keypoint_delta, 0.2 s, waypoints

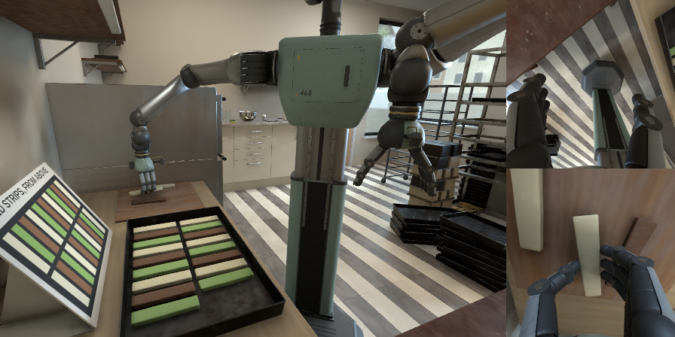R -474 421 1128, 1 100 0, 63 -1 -78, 29, tips 0 -24 145, 23 22 147, 0 22 146, -23 22 146. L 328 196 588, 0 100 0, -96 0 27, 126, tips 0 76 145, 23 -74 147, 0 -74 147, -23 -74 147. Base. Camera 472, 0 27 96, 100 -2 0

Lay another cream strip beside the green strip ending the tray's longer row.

R518479461512500485492499507t500504499i500499500m500498499r500497499 L501500500500500500500501500 B500500500
